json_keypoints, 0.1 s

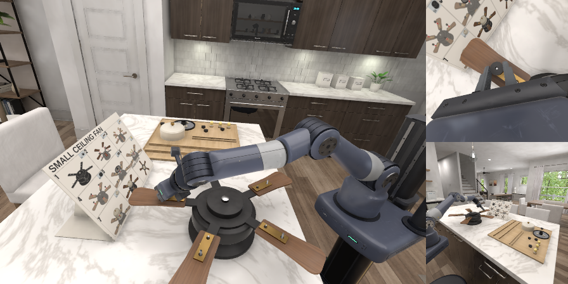R 773 -192 142, 24 -59 -77, -92 -39 1, 28. Base. Camera 871 327 614, -38 -79 -47, -91 40 7
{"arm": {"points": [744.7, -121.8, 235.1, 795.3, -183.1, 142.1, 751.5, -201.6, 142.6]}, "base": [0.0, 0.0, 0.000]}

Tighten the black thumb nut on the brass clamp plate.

{"arm": {"points": [749.6, -117.5, 235.9, 802.1, -179.8, 143.2, 747.9, -199.2, 143.5]}, "base": [-0.1, 0.1, 0.001]}
